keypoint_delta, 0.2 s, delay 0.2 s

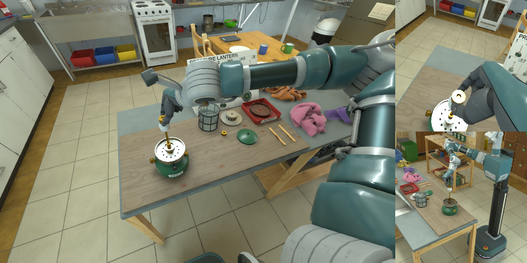R -108 343 363, -41 91 -10, -26 -1 97, 10, tips 15 29 124, 15 63 125, 7 45 62, -10 43 55, -22 42 50. Base. Head -20 48. Camera 621, 0 74 67, 100 0 0

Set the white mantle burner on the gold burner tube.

R500564500497500510503500491t501511497i501489497r500500500l501499501 B500500500
